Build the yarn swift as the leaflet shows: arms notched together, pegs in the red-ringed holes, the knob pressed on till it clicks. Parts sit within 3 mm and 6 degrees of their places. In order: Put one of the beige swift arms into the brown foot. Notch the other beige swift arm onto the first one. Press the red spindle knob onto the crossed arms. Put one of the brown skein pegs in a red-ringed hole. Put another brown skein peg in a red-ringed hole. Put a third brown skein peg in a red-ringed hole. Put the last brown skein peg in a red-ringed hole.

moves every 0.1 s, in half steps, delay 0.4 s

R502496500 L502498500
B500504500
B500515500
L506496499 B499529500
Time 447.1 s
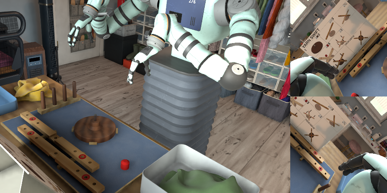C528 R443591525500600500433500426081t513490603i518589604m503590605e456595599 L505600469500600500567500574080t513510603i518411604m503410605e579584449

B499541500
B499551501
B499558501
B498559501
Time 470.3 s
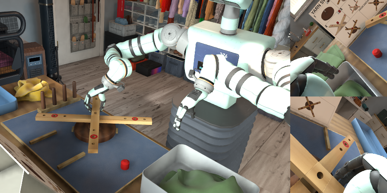C528 R463649488502600495401501487026t513518605i518557605m504557605e475614567 L545622436500600500567500574080t513510603i518411604m503410605e610583397

R504502501506502501500
R502502500502480500500
R502502502500488500500
R504502503500508500500
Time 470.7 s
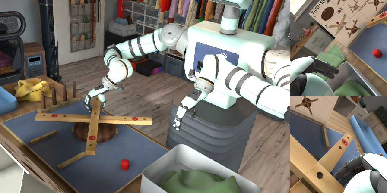C528 R464649488501600496400501491026t513518605i519557605m504557605e475615565 L545622436500600500567500574080t513510603i518411604m503410605e610583397

R504502501500518500500
R504502501500514500500
R502500500500494500500
R502498502500478502500
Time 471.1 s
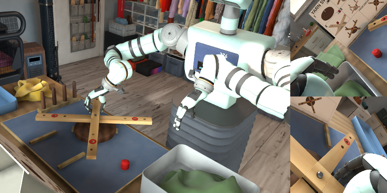C528 R464651488501600499401501490026t513518605i519557605m504557605e475615565 L545622436500600500567500574080t513510603i518411604m503410605e610583397

R502498502498496502500
R502500500498518500500
R504500501500512500500
R502502500502494500500
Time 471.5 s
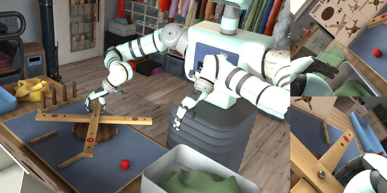C528 R464652488501600500400501492026t513518604i518557605m504557605e475616563 L545622436500600500567500574080t513510603i518411604m503410605e609583397

R502504500
R502504502502496500500
Rt503524493
hold
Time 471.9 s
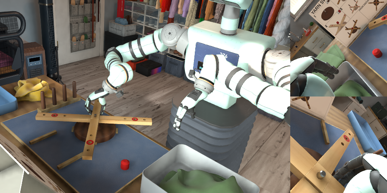C528 R464653488501600499400501497026t512518604i519557605m504558605e475617563 L545622436500600500567500574080t513510603i518411604m503410605e610583397

hold
hold
Rt501513497i499492498m500495499
Rt499500500i500499500m500499500
R504496501t500499500i500501500m500501500
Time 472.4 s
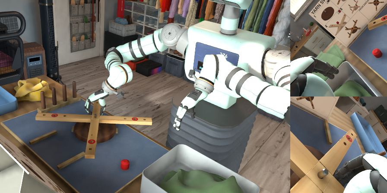C528 R464654488501600500400501492026t513518605i519557605m504558605e476617564 L545622436500600500567500574080t513510603i518411604m503410605e610583397

Rt500499500i500502500m500502500
R502496500t500499500i500502500m500502500
Rt500498500i500503500m500503500
Rt500493500i500508500m500508500
R502480500t500491500i500511500m500510500
R504462499t500493500
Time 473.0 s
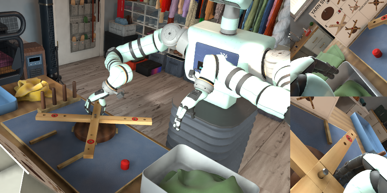C528 R464654488501600500400501492030t513516605i518559606m504559605e476617564 L545622436500600500567500574080t513510603i518411604m503410605e609583397

R513450482t500497500
R524450461i499501500m500502500
R529464452500488500500
R529484452500472500500
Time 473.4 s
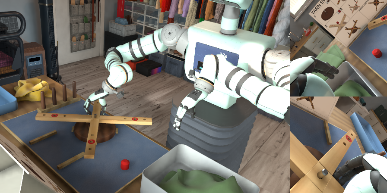C528 R464653488501600500400501492043t513511605i518566606m504566605e475617563 L545622436500600500567500574080t513510603i518411604m503410605e609583397

R531496452500466500500
R533500450498464500500
R536504445498464500500
R537508437500464500500
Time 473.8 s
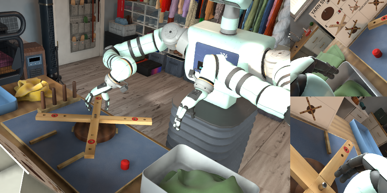C528 R468644481501600500401501489050t513508605i518571606m503570605e473613555 L545622436500600500567500574080t513510603i518411604m503410605e609583397

R542512431500464500500
R544512430498464500500
R544514430498464500500
R542512431498464500500
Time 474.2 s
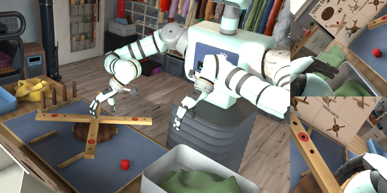C528 R475644470501600500407501463050t513508605i518570606m503571605e475618548 L545622436500600500567500574080t513510603i518411604m503410605e609583397

R537512437498464500500
R534512442498464500500
R534510446498464500500
R531510452498466500500
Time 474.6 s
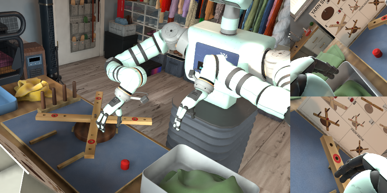C528 R484648454500600501420501439050t513508605i518570606m503571605e478621537 L545622436500600500567500574080t513510603i518411604m503410605e609583397

R529512454498470500500
R531516452498478500500
R526520457498488500500
R521522469
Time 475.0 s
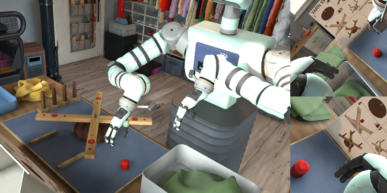C528 R492651441500600501440501420050t513508605i518570606m503571605e480621528 L545622436500600500567500574080t513510603i518411604m503410605e609582397

R512514484
R505504497498500500500
hold
hold
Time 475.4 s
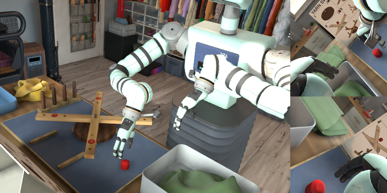C528 R498655430500600501454501411050t513508605i518570606m503571605e484622521 L545622436500600500567500574080t513510603i518411604m503410605e609582397

hold
hold
hold
R500498502
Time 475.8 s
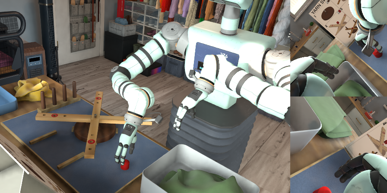C528 R499657428500600500454500411050t513508605i518570606m503571605e485623519 L545622436500600500567500574080t513510603i518411604m503410605e609582397

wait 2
R499514504t500501500m500498500
R499530506t500504500i500497500m500495500
R499530504
R502522502t500504500i500496500m500495500
R502514502t500504500i500495500m500495500
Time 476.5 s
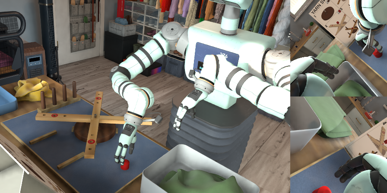C528 R499657428500600500454500411050t513508605i518570606m503571605e485623519 L545622436500600500567500574080t513510603i518411604m503410605e609583397

R502508502t500504500i500494500m500495500
Rt500504500i500494500m500495500
Rt500504500i500493500m500495500
Rt500505500i500493500m500495500
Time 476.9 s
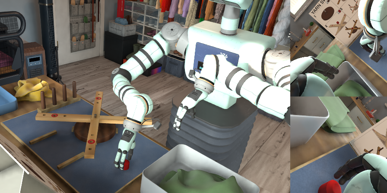C528 R499664429500600500454500411042t513512605i517567606m504565605e487626521 L545622436500600500567500574080t513510603i518411604m503410605e609583397

Rt500505500i500493500m500495500
Rt500505500i500493500m500495500
Rt500501500i500498500m500495500
Rt500507498i500494498m500498499
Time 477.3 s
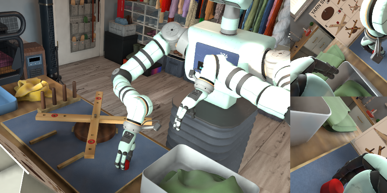C528 R499665429500600500454500411031t513516605i517560606m504559605e487626521 L545622436500600500567500574080t513510603i518411604m503410605e609582397

Rt501519495i500487496m500496498
R502494500t502530490i499481493m500493497
R502476500t503532488i499479492m500491496
R500454502t503528490i499481492
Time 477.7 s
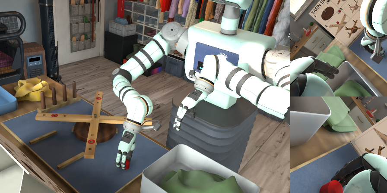C528 R499665429500600500454500411026t513517605i518556607m504555606e487626521 L545622436500600500567500574080t513510603i518411604m503410605e609583397

R495432509t503522493i499484494m501493497
R489418521
R471428546500498500500t503524492i498484494
R455448572500496500500t504527491i498482493m500492497
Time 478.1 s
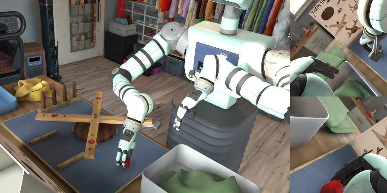C528 R499662429500600500454500411022t512520604i518555606m503555605e487626521 L545622436500600500567500574080t513510603i518411604m503410605e609583397

R445466587500494498500t504530489i498480492m500491496
R440476593502494498500t505531488i498479492m500490496
R440482593502496500500
R443484591502496500500
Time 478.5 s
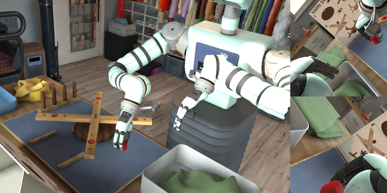C528 R494647435500600500455500411022t512519605i519554606m504555605e481620524 L545622436500600501567500574080t513510603i518411604m503410605e609583397

R443486591502494498500
R443490591500494498500
R445494587500496500500t501530489i501477491
R453498578502496500500
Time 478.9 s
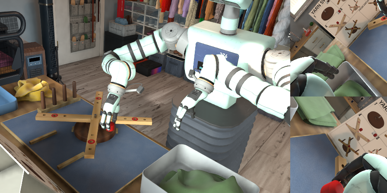C528 R481642455500600500459500409022t514520604i516555606m502554605e474616544 L545622436500600500567500574080t513510603i518411604m503410605e610583397

R468508554
R482514530
R492510513t499530488m502492497
hold
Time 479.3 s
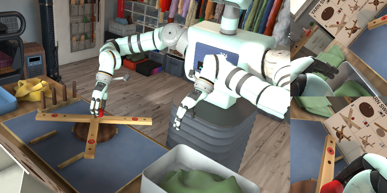C528 R468641474501600499462500407022t515520605i514555606m502554605e472608567 L545622436500600500567500574080t513510603i518411604m503410605e610583397

hold
hold
hold
hold
